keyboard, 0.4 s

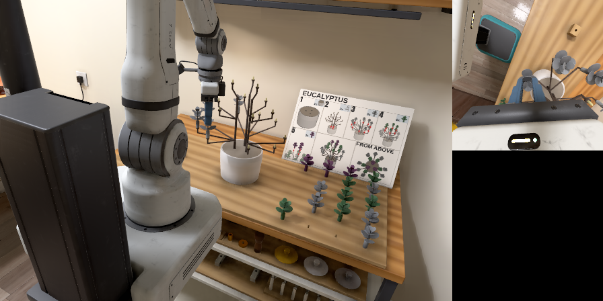R -35 352 848, -1 100 0, -6 0 100, 19. Base. Camera 1466, 3 48 88, 100 -5 0

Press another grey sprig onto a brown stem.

> r1 z10
